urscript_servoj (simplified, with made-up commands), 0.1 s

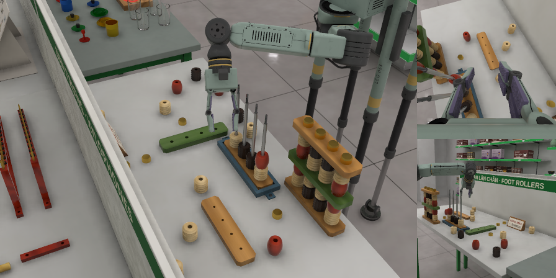R joints -52 112 84 95 -73 -101 83, 818 146 219, 34 54 -77, 85 -53 -1, 50. Torso joints 617. Base. Camera 1456 934 1021, -46 -61 -64, -80 60 0
servoj([-0.9123, 1.9569, 1.4744, 1.6616, -1.2764, -1.7559, 1.4424])
rq_move(149)
set_torso([0.617])
set_base([0.000, 0.000, 0.0000])

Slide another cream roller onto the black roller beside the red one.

servoj([-0.7582, 1.8880, 1.5845, 1.4939, -1.2158, -1.7894, 1.3223])
rq_move(142)
set_base([0.000, 0.000, -0.0001])
